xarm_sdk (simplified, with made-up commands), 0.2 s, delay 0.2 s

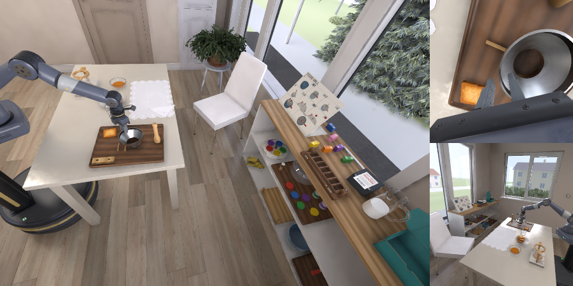R 547 -402 83, 1 0 -100, 9 -100 0, 28. Base. Camera 278 -1300 942, 53 40 -74, 69 -71 11
arm.set_servo_cartesian([546.9, -402.1, 83.3, -180.0, -0.3, 5.1])
arm.set_gripper_position(220)
base.move(0.0, 0.0, 0.0)

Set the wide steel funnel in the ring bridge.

arm.set_servo_cartesian([546.5, -401.9, 83.4, -180.0, -0.4, 5.1])
arm.set_gripper_position(4)
base.move(-0.2, -0.1, 0.0)
